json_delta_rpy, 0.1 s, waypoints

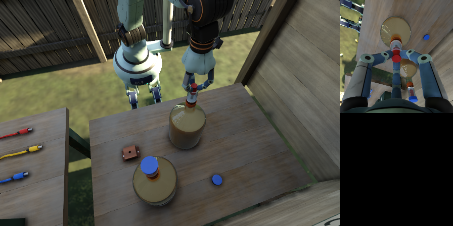R 473 170 1086, 1 2 -100, 100 2 1, 18, tips 0 -17 146, 15 9 146, -14 9 146. Base. Camera 803 4 1497, -51 13 -85, 24 97 0

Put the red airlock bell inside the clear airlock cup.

{"arm": {"position": {"x": 0.2, "y": -0.1, "z": -0.9}, "rotation": {"roll": 0.6, "pitch": 0.3, "yaw": 0.0}, "grip": 0.02, "thumb": {"thumb_x": 0.0, "thumb_y": 1.0, "thumb_z": 0.0}, "index": {"index_x": -1.0, "index_y": -1.2, "index_z": -0.1}, "middle": {"middle_x": 1.0, "middle_y": -1.2, "middle_z": -0.1}}}
